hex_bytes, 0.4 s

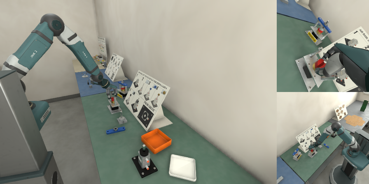R -203 493 982, 3 100 -2, 64 -1 77, 20, tips 16 22 124, 15 69 125, 7 46 63. Base. Camera 587, -1 41 91, 100 3 0

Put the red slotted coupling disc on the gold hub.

800800800800800800CE27F175281F7E68AE827800800800800800800
